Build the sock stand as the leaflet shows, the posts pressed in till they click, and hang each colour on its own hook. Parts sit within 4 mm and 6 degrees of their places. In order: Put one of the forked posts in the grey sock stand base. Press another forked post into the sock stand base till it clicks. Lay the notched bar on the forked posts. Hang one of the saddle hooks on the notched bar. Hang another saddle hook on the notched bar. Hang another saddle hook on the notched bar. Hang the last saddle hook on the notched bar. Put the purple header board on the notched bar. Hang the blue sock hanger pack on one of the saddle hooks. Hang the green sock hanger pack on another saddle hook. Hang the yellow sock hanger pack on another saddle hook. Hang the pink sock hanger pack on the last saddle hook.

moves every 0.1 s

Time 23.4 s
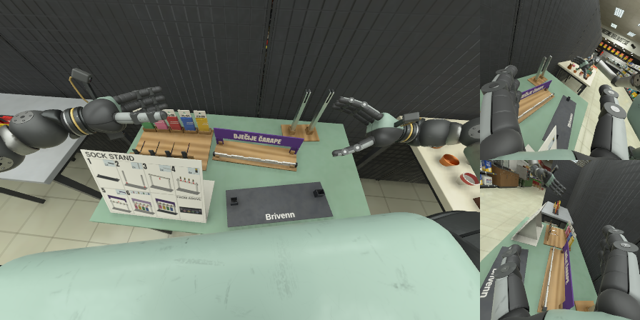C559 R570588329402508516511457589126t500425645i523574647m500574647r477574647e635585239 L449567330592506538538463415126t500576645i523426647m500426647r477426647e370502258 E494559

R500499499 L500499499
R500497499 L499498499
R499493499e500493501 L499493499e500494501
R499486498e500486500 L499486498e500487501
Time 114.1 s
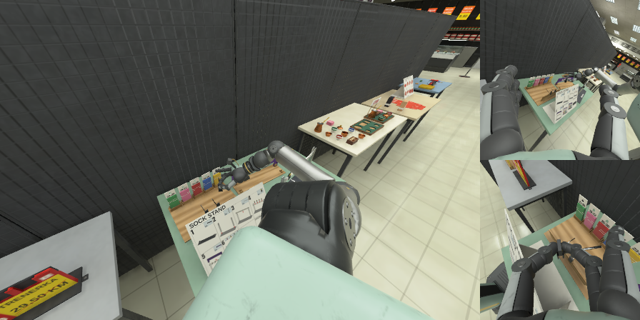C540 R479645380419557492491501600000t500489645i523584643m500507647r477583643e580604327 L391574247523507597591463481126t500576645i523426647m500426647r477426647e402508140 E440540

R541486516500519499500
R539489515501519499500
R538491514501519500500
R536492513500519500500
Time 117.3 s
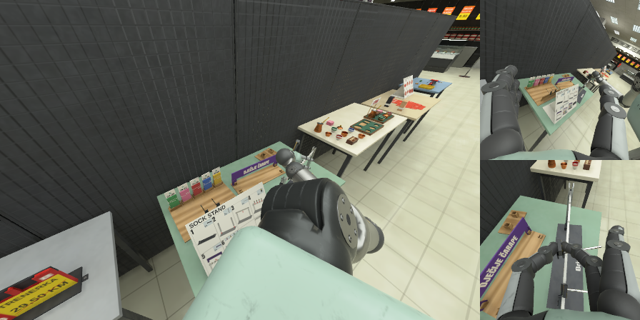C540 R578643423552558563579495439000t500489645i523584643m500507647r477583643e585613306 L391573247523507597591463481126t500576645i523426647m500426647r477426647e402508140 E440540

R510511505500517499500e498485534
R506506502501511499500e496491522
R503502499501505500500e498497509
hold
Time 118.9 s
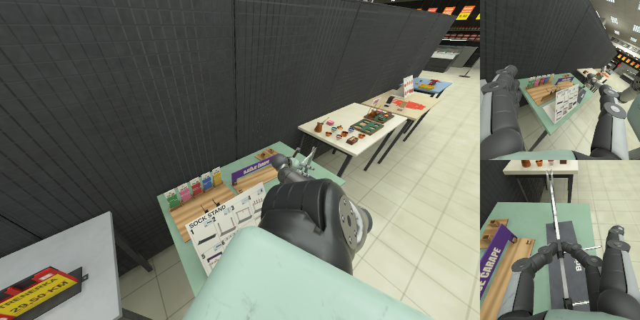C540 R582656424563557553566498425000t500489645i523584643m500507647r477583643e582612314 L391573247523507597591463481126t500576645i523426647m500426647r477426647e402508140 E440540

R501507498e495505500
Re496504500
hold
hold
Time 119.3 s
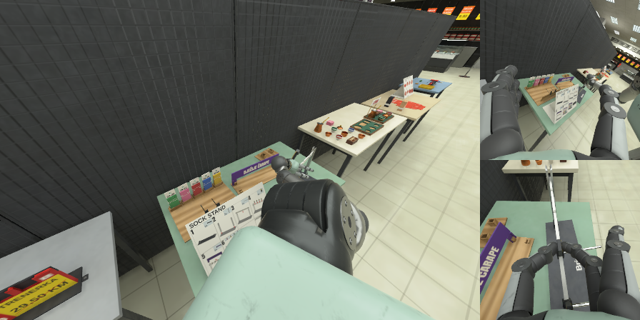C540 R582658424563557553566498425000t500489645i523584643m500507647r477583643e581613314 L391574247523507597591463481126t500576645i523426647m500426647r477426647e402508140 E440540

Rt500509496i500504497m500485493r500499500
Rt500503499i500501499m500495498
R501500499t500499500i500501500m500501500r500501500
Rr500501500
Rt500499500
Rt500499500m500500499
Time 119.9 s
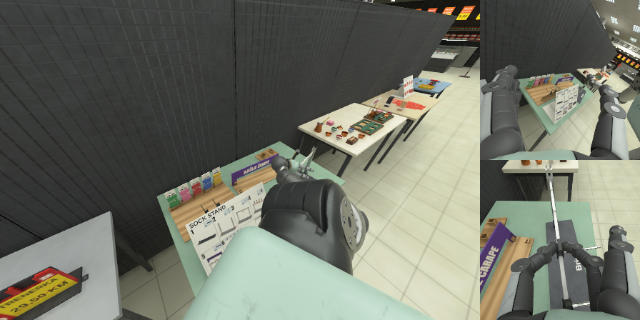C540 R582658423563557553566498425004t500488645i523583643m500510647r477583643e581613313 L391574247523507597591463481126t500576645i523426647m500426647r477426647e402508140 E440540

Rt500497500i500504498m500504500r500503498
Rt500492500i500508495m500508500r500509494
Rt500491500i500509494m500510500r500511493
Rt500494500i500512491m500506500r500512492
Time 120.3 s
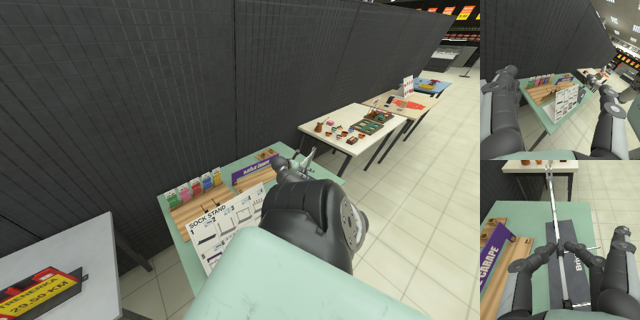C540 R582658423563557553566498425016t500482645i523590640m500516647r477589639e581613313 L391574247523507597591463481126t500576645i523426647m500426647r477426647e402508140 E440540

Ri500509493r500511491
Ri500505496r500509493
R500498499i500504497
R497495495i500504497r500504497
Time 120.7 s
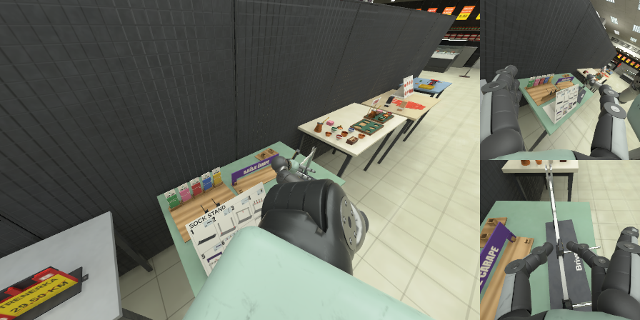C540 R582658423563557553566498425021t500480645i523596635m500518647r477601630e581613313 L391574247523507597591463481126t500576645i523426647m500426647r477426647e402508140 E440540

R494492492
R493491490i500504496
R493492491
R496495494i500504496
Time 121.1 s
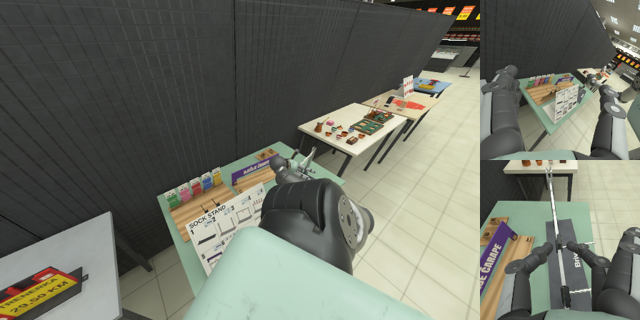C540 R579655420563557553566498425021t500480645i523598633m500518647r477602629e583610313 L391574247523507597591463481126t500576645i523426647m500426647r477426647e402508140 E440540

Ri500502498
hold
hold
R496496495500492500500i500505495
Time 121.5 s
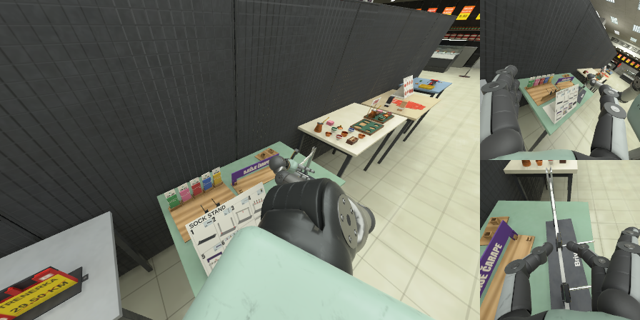C540 R579654420562557554567498426021t500480645i523597634m500518647r477602629e584610313 L391574247523507597591463481126t500576645i523426647m500426647r477426647e402508140 E440540

R492492492500484500500
R490490491500481500500
R489490492500481501500e493521459
R487492494500481501500
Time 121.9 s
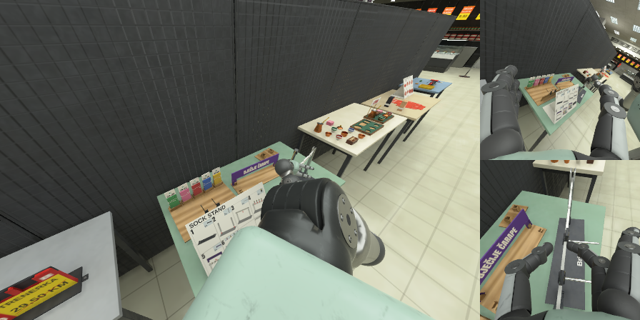C540 R573650417545557569585498447021t500479645i523598633m500518647r477602629e583617298 L391574247523506597591463481126t500576645i523426647m500426647r477426647e402508141 E440540

R487493497500481501500
R486494499500481501500e480520472
R486495498500481501500e486513479
R487495498500481501500
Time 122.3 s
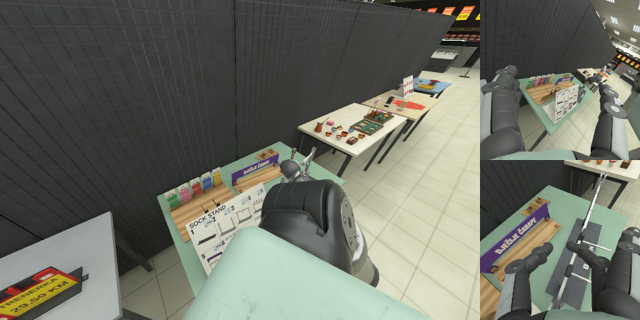C540 R567648417523558578596498473021t500479645i523598633m500518647r477602629e576625286 L391574247523507597591463481126t500576645i523426647m500426647r477426647e402508140 E440540

R486495498500481501500
R485496499500480500500e503498498
R485497499500481500500e511492501
R485497499500481501500
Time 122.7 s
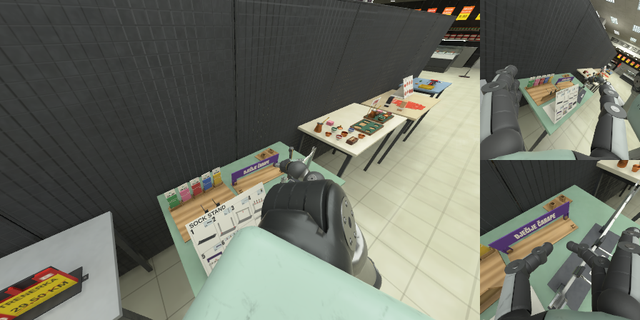C540 R559646417500557582600498501021t500479645i523598633m500518647r477602629e576625284 L391574247523507597591463481126t500576645i523426647m500426647r477426647e402508141 E440540

R485498499499481501500
R484498499499481501500
R484498500500481501500
R484499500500480501500
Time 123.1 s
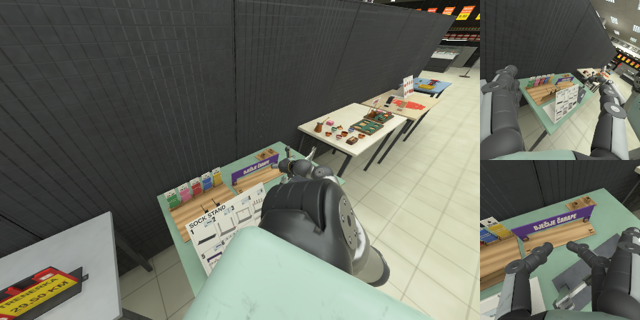C540 R551646417477558578596499529021t500479645i523598633m500518647r477602629e581621288 L391574247523507597591463481126t500576645i523426647m500426647r477426647e402508141 E440540

R484499499500481500500
R482499499500481500500
R482500499500481501500
R482501499500481501500e510485519
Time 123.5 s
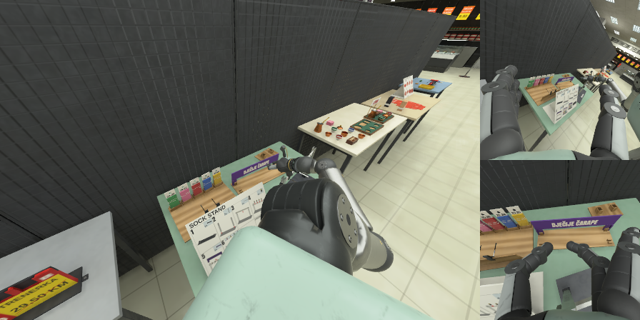C540 R543646417455557568583500555021t500479645i523598633m500518647r477602629e585616294 L391574247523507597591463481126t500576645i523426647m500426647r477426647e402508140 E440540

R482502498500481500500
R481502498500481500500
R481503498499481501500
R480503497499481501500
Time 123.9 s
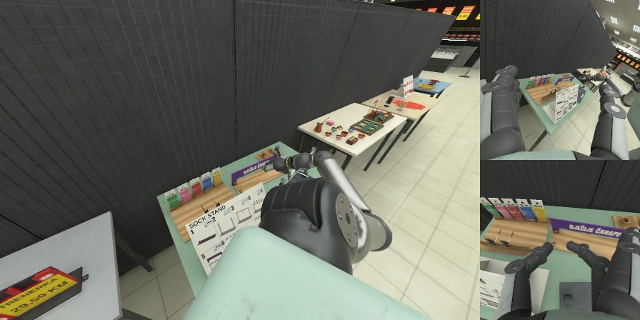C540 R534648416437558552564501577021t500479645i523598633m500518647r477602629e588610304 L391574247523507597591463481126t500576645i523426647m500426647r477426647e402509140 E440540

R479504497500481500500
R479505496500482500500
R478505496500481500500
R477506495500481500500
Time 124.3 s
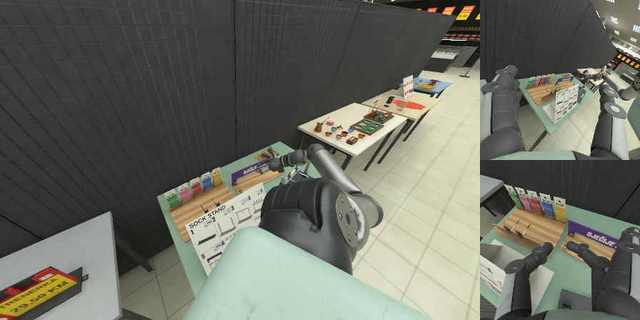C540 R524650414425557533540500592021t500479645i523598633m500518647r477602629e587604316 L391574247523507597591463481126t500576645i523426647m500426647r477426647e402509140 E440540

R476507494500481501500
R475508493500481501500
R474509492500481500500
R473511491500482500500
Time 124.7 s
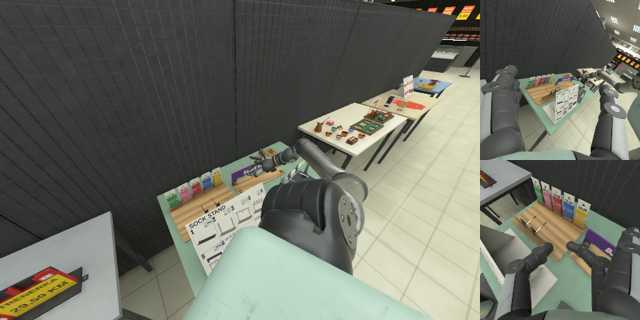C540 R512655411418557510512501599021t500479645i523598633m500518647r477602629e582597330 L391574247523507597591463481126t500576645i523426647m500426647r477426647e402508140 E440540

R471512490500481500500
R470513489500482500500
R470514488500482500500
R473514487500484500500
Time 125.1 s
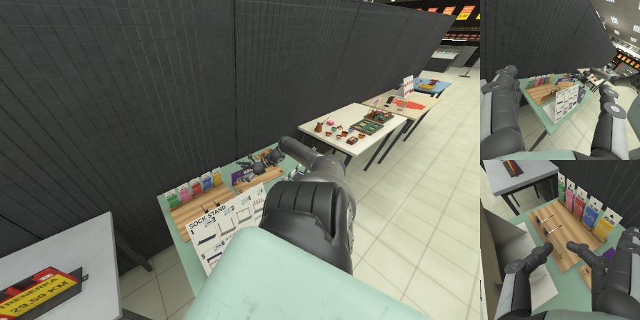C540 R498661406418556487485501599021t500479645i523598633m500518647r477602629e572591345 L391574247523507597591463481126t500576645i523426647m500426647r477426647e402508140 E440540

R476514487500487500500
R477515486500488499500
R476516485500488499500
R474518483500488500500
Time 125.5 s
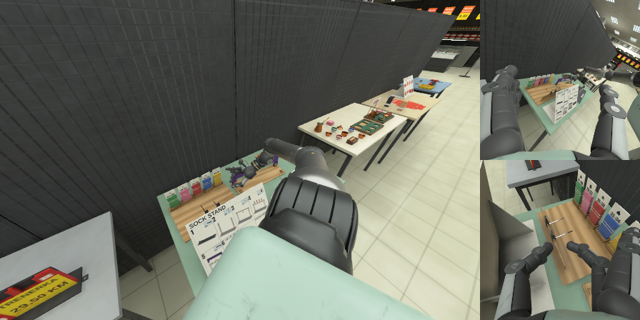C540 R487669400422556471467501594021t500479645i523598633m500518647r477602629e559588354 L391574246523507597591463481126t500576645i523426647m500426647r477426647e402508140 E440540

R472521481500489500500
R468524479500489499500
R465527475500489499500
R464527473501490500500
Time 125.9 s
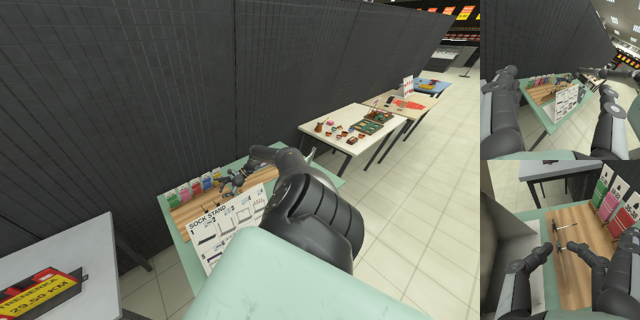C540 R473680390428556459451501587021t500479645i523598633m500518647r477602629e543592359 L391574246523507597591463481126t500576645i523426647m500426647r477426647e403508140 E440540

R467527474501492500500
R474522478500495500500
R482516483500497500500
R491509490
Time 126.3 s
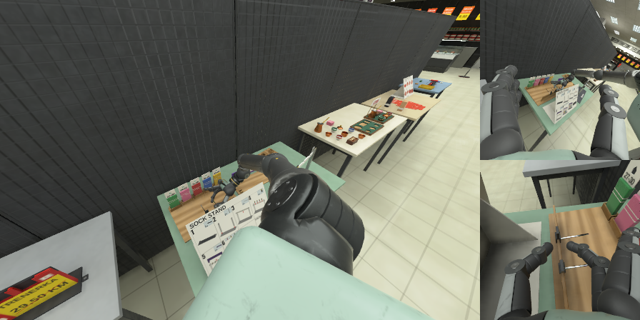C540 R462689382431555454445501583021t500479645i523598633m500518647r477602629e532597358 L391574246523507597591463481126t500576645i523426647m500426647r477426647e403508140 E440540

R497502496
R500500498
hold
hold
R500499498
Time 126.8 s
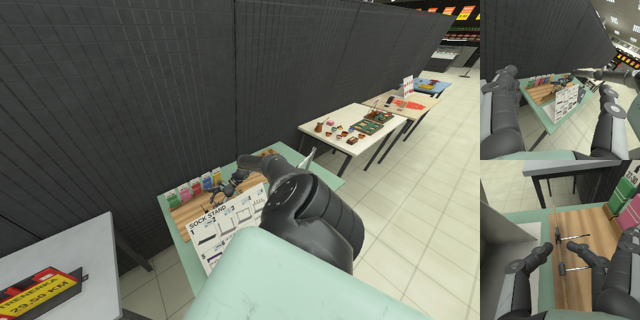C540 R462689382431556454445501584021t500479645i523598633m500518647r477602629e531598357 L391574246523507597591463481126t500576645i523426647m500426647r477426647e403508140 E440540

R495502493500499499500
R490507488
R487509486
R487510486
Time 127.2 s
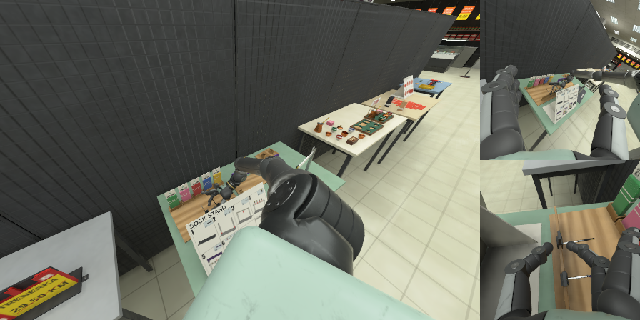C540 R458692378432556453444502583021t500479645i523598633m500518647r477602629e530600356 L391574246523507597591463481126t500576645i523426647m500426647r477426647e403508140 E440540

R487509488
R490509490
R495505494
R498501497
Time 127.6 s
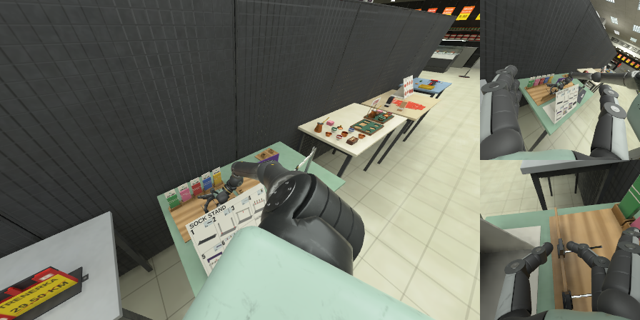C540 R453696375432556453444502583021t500479645i523598633m500518647r477602629e528603355 L391574246523507597591463481126t500576645i523426647m500426647r477426647e403508140 E440540

R500499498
hold
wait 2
Rt500502500m500498500
Rt500505500m500495500
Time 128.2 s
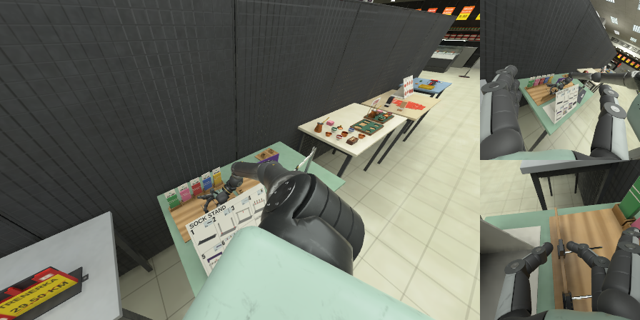C540 R453696374432556453444502583021t500480645i523598633m500518647r477602629e528603355 L391574246523507597591463481126t500576645i523426647m500426647r477426647e403508140 E440540

Rm500495500
Rt500505500m500495500
Rt500505500m500494500
Rt500505500m500495500
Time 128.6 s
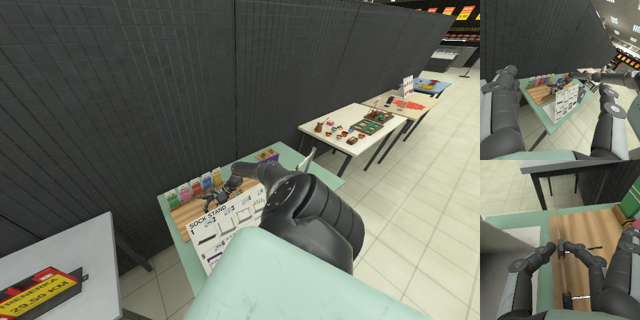C540 R453696374432556453444501583010t500485645i523598633m500512647r477602629e528603355 L391574246523507597591463481126t500576645i523426647m500426647r477426647e403508140 E440540

Rt500505500m500494500
Rt500505500m500494500
R501497499t500501499m500498499
R501489498t500505498i500504497m500492496r500499501
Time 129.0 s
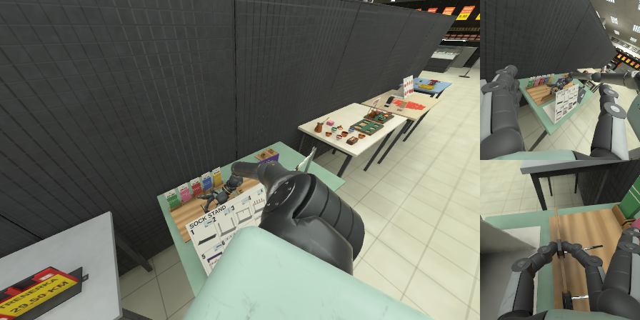C540 R453696374432556453444501583003t500488646i523598633m500509648r477602629e528603355 L391574246523507597591463481126t500576645i523426647m500426647r477426647e403508140 E440540

R501479498t500509495i500501499m500485492r500496503
R504469500500505500500t500513494i500497503m500480490r500493506e543489501
R506464502500510500500i500493505m500481490r500493505e556488496
R511463507501513500500i500494505r500494505
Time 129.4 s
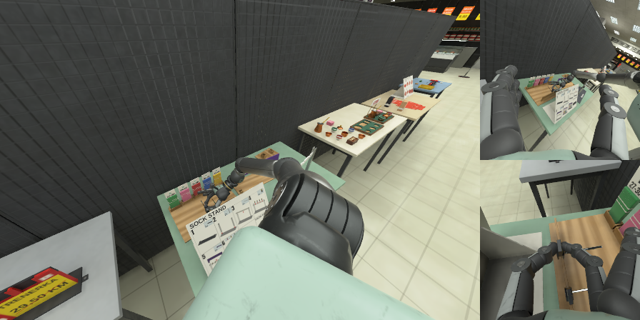C540 R455684375429557459451502587000t500489644i523596635m500507646r477597634e546599354 L391574246523507597591463481126t500576645i523426647m500426647r477426647e403508140 E440540

R515468512501515500500i500493505r500494505
R518470515500517501500i500493504r500493504
R521474516500517501500i500495503e540489484
R524478517500517500500i500495503r500495503e537493480
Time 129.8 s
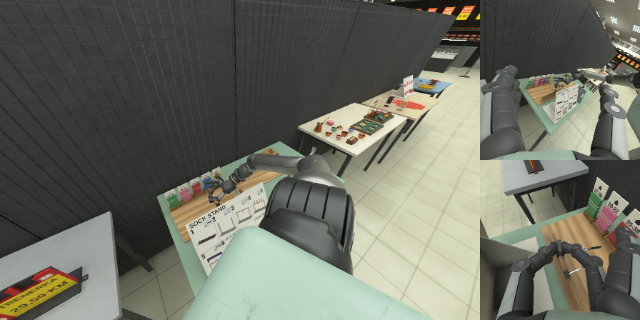C540 R462671382421557477473501596000t500489644i523588640m500507646r477588640e565593349 L391574247523507597591463481126t500576645i523426647m500426647r477426647e403508140 E440540

R527479519500519500500i500493504r500493504e535495479
R528480519500519501500
R529481518500519501500
R530483518500520500500i500497501r500496502
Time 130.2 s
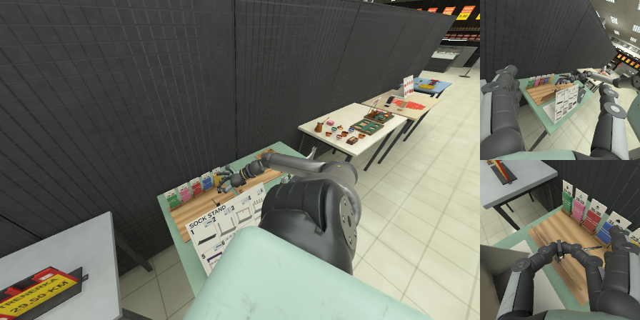C540 R474663391418557500501501600000t500489644i523582644m500507646r477582643e579592338 L391573246523507597591463481126t500576645i523426647m500426647r477426647e403508140 E440540

R530485518501519500500
R530486518501519500500
R531486518500519500500i500498501r500498501
R531487517500519499500e515504475
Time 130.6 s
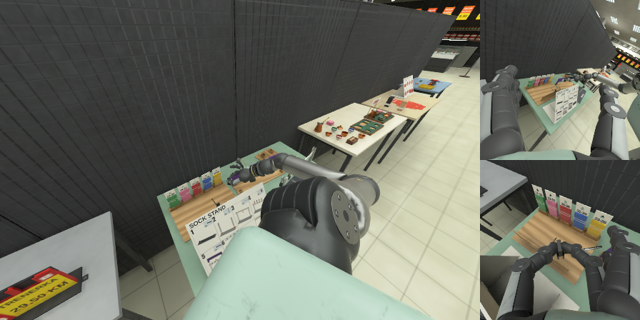C540 R487657400422558524530501595000t500489644i523580644m500507646r477580645e588595325 L391574247523507597591463481126t500576645i523426647m500426647r477426647e402508140 E440540

R531488516500519499500e510510473
R531489515501520500500e506518470
R531489515501520500500e501522471
R531490515500519500500e498522474
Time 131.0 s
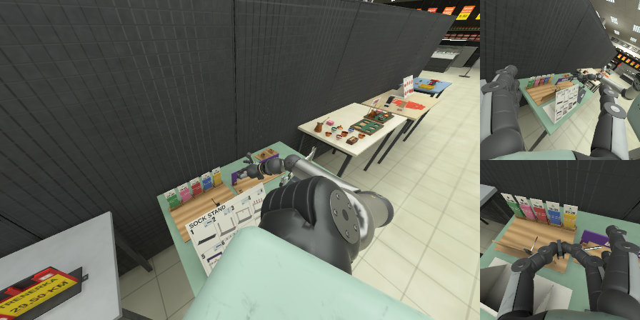C540 R501652408433559546557500582000t500489644i523578645m500507646r477579645e591601313 L391574247523507597591463481126t500576645i523426647m500426647r477426647e402508140 E440540

R531490515500519500500
R531491514500519499500
R532492514501519499500
R532492513501519500500
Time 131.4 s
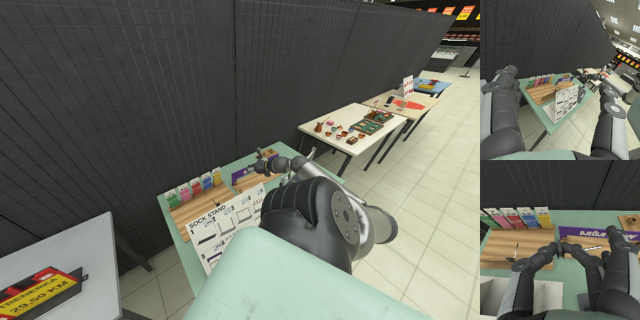C540 R515649415449559563578499563000t500489644i523578645m500507646r477579645e591606305 L391573247523507597591463481126t500576645i523426647m500426647r477426647e402508140 E440540

R532492513501520500500e490518486
R532492513500520499500e488519488
R533493513500519499500e492512493
R533493512500519499500e497505496
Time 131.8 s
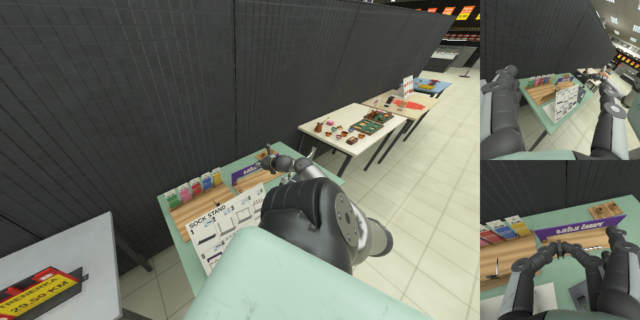C540 R530646421470559575592499538000t500489644i523578645m500507646r477579645e587612301 L391574247523507597591463481126t500576645i523426647m500426647r477426647e402508140 E440540

R534494512501520499500e497505498
R535493512501520500500e492509499
R535494512500519500500e484517499
R535495512500519499500e484515501
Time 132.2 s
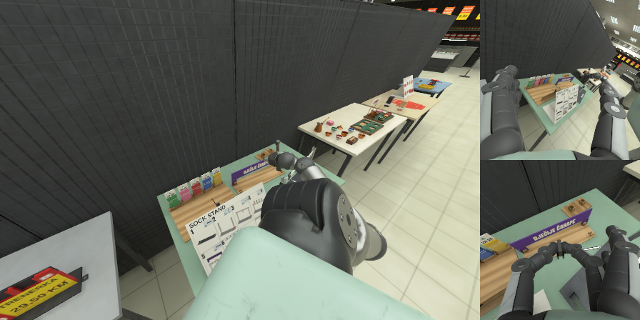C540 R545643427493559581600498509000t500489644i523578645m500507646r477579645e583616300 L391573247523507597591463481126t500576645i523426647m500426647r477426647e402508140 E440540

R534496511501519499500e485513503
R535496510501519499500e485512504
R537496510500520499500
R538496510500520499500
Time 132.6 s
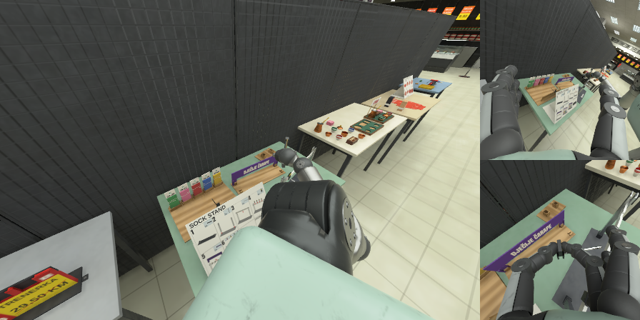C540 R561642432517559579598497480000t500489644i523578645m500507646r477579645e578621302 L391574247523507597591463481126t500576645i523426647m500426647r477426647e402508140 E440540

R538497510501519499500
R539499509501519499500e502493514
R540499508501519499500e501493516
R540501508501519499500e503489519
